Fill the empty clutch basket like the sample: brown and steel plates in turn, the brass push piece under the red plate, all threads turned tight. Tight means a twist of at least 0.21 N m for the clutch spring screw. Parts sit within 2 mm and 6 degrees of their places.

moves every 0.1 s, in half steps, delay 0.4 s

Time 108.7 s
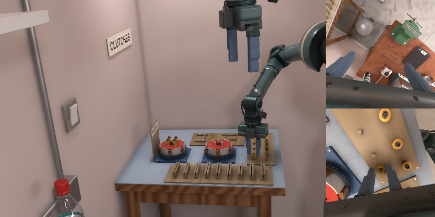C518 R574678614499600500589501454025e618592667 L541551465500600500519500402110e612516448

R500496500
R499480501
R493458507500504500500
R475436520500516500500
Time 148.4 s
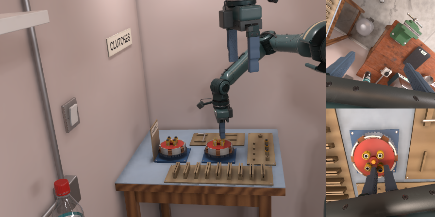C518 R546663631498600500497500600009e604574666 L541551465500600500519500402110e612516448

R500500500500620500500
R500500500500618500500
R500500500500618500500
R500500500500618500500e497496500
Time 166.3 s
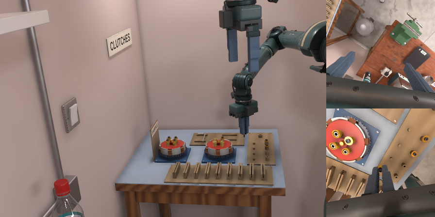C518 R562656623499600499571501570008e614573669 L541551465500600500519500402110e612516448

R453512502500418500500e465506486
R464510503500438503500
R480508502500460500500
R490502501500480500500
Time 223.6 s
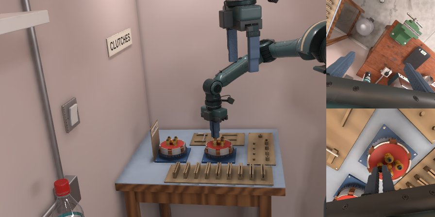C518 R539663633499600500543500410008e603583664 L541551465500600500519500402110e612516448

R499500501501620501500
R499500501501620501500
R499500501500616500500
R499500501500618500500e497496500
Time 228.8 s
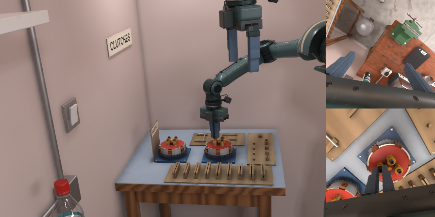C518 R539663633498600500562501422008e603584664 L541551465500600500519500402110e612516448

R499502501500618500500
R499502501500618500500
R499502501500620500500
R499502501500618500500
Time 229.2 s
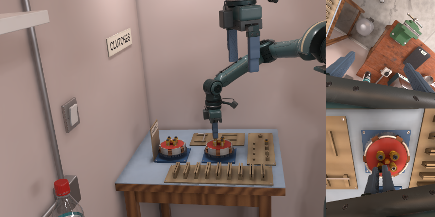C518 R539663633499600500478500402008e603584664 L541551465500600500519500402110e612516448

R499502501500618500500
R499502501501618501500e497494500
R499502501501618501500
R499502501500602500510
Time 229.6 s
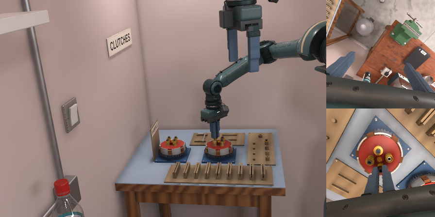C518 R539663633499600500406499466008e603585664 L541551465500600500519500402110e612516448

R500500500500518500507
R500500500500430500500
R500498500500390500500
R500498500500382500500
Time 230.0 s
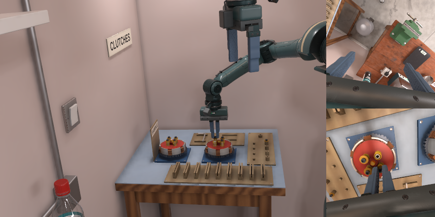C518 R539663633499600500407499537011e603584664 L541551465500600500518500402110e612516448

R500500500500382500500
R500500500500382500500
R500500500500382500500
R500500500500380500500
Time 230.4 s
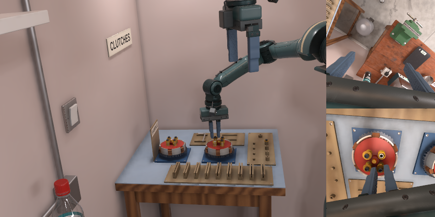C518 R539663633499600500408499460015e603584664 L541551465500600500519500402110e612516448

R500500500500382500500
R500500500499382499500
R500500500499382499500e497492500
R500500500500382500500
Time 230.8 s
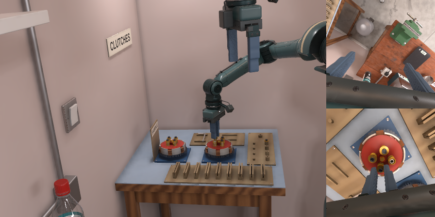C518 R539663633498600500462500407015e603584664 L541551465500600500519500402110e612516448

R500500500500382500500
R500500500500382500500
R500500500500382500500
R500500500500382500500
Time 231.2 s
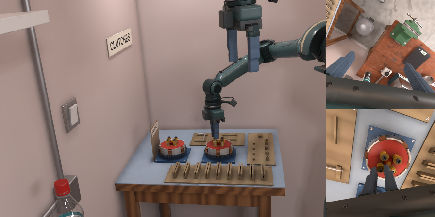C518 R539663633499600500558501418015e603583664 L541551465500600500518500402110e612516448

R500500500500382500500
R500500500500382500500
R500500500500382500500
R500500500500382500500
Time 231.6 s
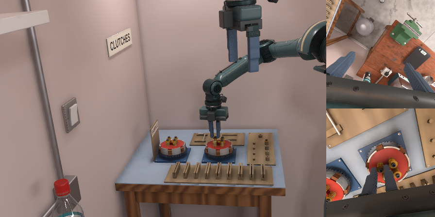C518 R539663633499600500599501483015e603583664 L541551465500600500519500402110e612516448

R500500500500384500500
R500500500500382500500e499490501
R500502500500382500500
R500502500500392500500
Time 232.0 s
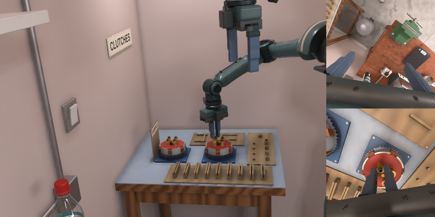C518 R539663633499600500567501574015e603583664 L541551465500600500519500402110e612516448

R500502500500432500500
R500500500500476500500
hold
hold
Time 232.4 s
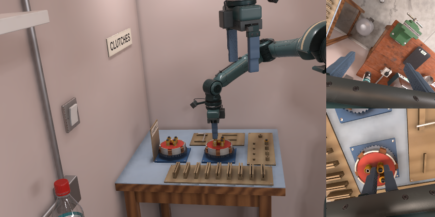C518 R539663633499600500493499600015e602582664 L541551465500600500519500402110e612516448

R500500500500550500484
R500500500499600501500
R500500500499616501500
R499500501500618500500
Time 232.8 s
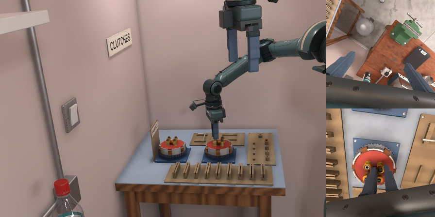C518 R539663633499600500493499600014e602582664 L541551465500600500519500402110e612516448

R499500501500618500500
R499500501500618500500
R499500501500618500500
R499500501500620500500
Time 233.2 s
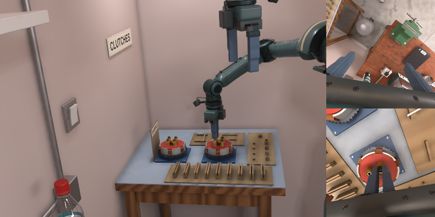C518 R539663633499600500572501570008e603583664 L541551465500600500519500402110e612516448

R499500501500618500500e497496500
R500500500501618499500
R500500500501618499500
R500500500500618500500
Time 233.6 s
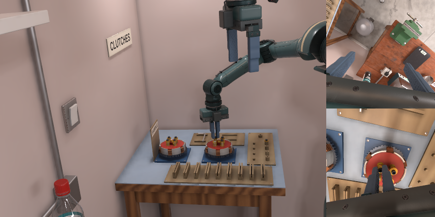C518 R539663633499600499599501488008e603584664 L541551465500600500519500402110e612516448

R500500500500618500500
R500500500500620500500
R500498500500618500500
R500498500500618500500
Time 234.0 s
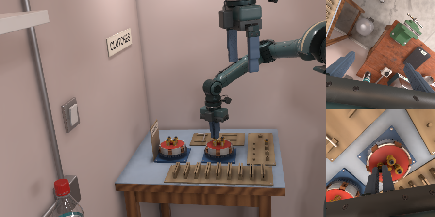C518 R539663633499600500553500415008e603584664 L541551465500600500519500402110e612516448

R500498500500618500500
R500498500500616500500e496498498
R500498500500616500500
R500500500500618500500
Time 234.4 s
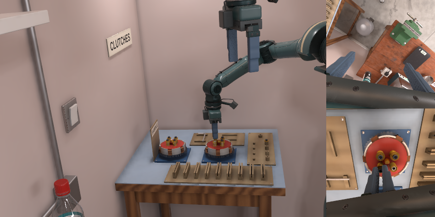C518 R539663633499600500467499406008e603584664 L541551465500600500519500402110e612516448

R500500500500618500500
R500500500500618500500
R500500500500618500500
R500498500500604500510
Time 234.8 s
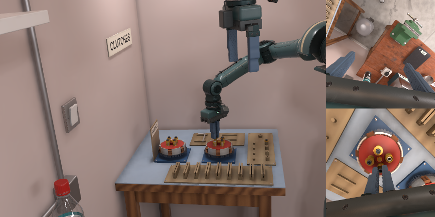C518 R539663633499600500406499466008e603584664 L541551465500600500518500402110e612516448

R500498500501518499507
R500498500501432499500e497492500
R500498500500390500500
R500500500500384500500
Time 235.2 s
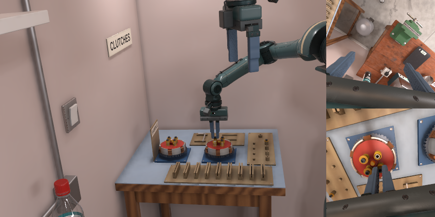C518 R539663633498600500407499537013e604585664 L541551465500600500519500402110e612516448

R501502499500382500500
R500500500500380500500
R500500500500382500500
R500500500499382499500
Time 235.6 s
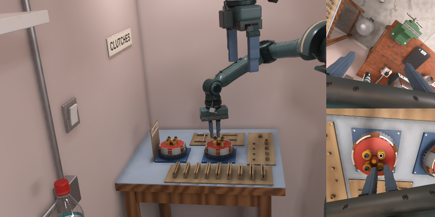C518 R539663633499600500404499472015e603584664 L541551465500600500518500402110e612516448

R500500500499380499500
R500500500500382500500
R500500500500384500500
R500500500500382500500
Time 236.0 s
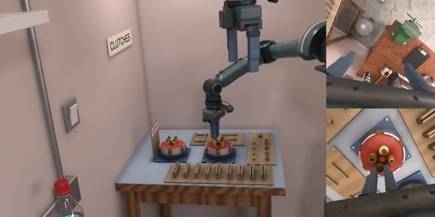C518 R539663633499600500473499404015e603584664 L541551465500600500519500402110e612516448

R500500500500382500500e499492501
R500500500500382500500
R499498501500382500500
R500500500500382500500
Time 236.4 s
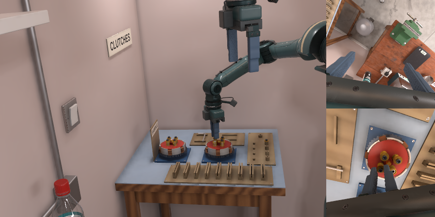C518 R539663633499600500548500412015e603584664 L541551465500600500519500402110e612516448

R500500500500382500500
R500500500500382500500
R500500500500382500500
R500500500500382500500
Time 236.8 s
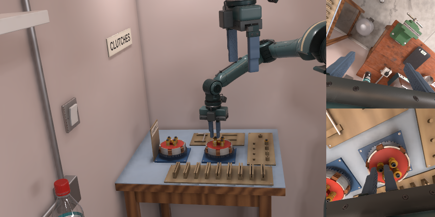C518 R539663633499600500600501494015e603583664 L541551465500600500519500402110e612516448

R500500500500382500500
R500500500500382500500
R500502500500382500500e497492500
R500502500500398500484
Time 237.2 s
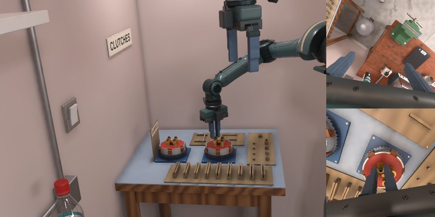C518 R539663633499600500576501565015e603583664 L541551465500600500519500402110e612516448

R500500500500480500500
R500502500500568500500
R500502500500612500500
R500502500500620500500
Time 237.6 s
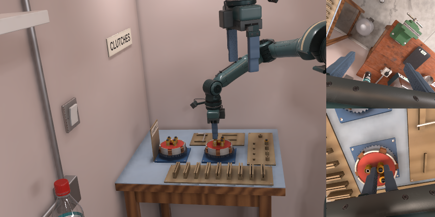C518 R539663633499600500500500600009e602582664 L541551465500600500518500402110e612516448

R500502500500618500500
R500502500500618500500
R500502500500618500500
R500502500500620500500
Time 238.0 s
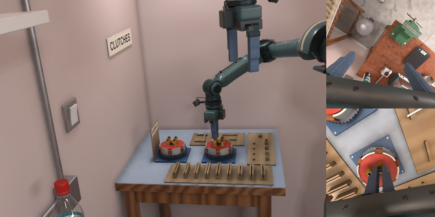C518 R539663633499600500572501569008e603583664 L541551465500600500519500402110e612516448

R500502500500618500500e497496500
R500502500500616500500
R500502500500620500500
R500502500500618500500
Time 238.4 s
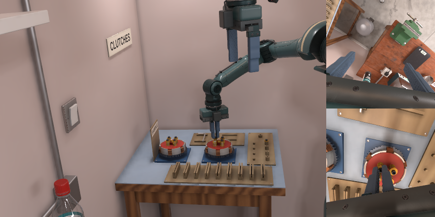C518 R539663633499600500599501488007e603584664 L541551465500600500519500402110e612516448

R500502500500618500500
R500502500500620500500
R500502500500618500500
R499502501500618500500
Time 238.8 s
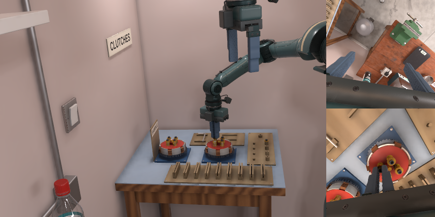C518 R539663633499600500563501422007e603583664 L541551465500600500519500402110e612516448

R499502501500618500500
R499502501500618500500
R499502501500618500500e497496500
R499502501500618500500
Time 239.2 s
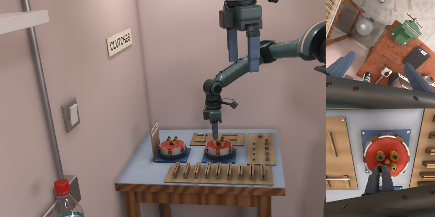C518 R539663633499600500467499405007e603584664 L541551465500600500519500402110e612516448

R499502501500618500500
R499502501500620500500
R499502501503618500500
R500502500501610499500
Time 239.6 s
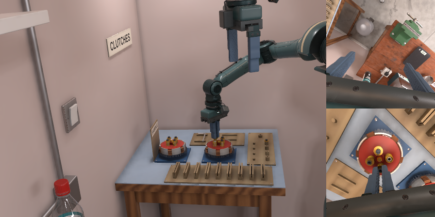C518 R539663633499600499406499466007e603584664 L541551465500600500519500402110e612516448

R500504500500570500500
hold
R500504500500504500500
hold
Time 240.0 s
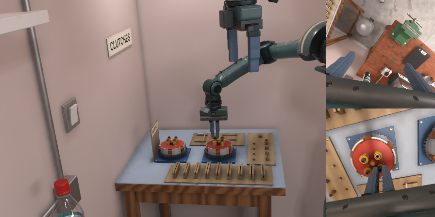C518 R539663633499600500408499539008e603585664 L541551465500600500519500402110e612516449

R500500500
hold
hold
hold
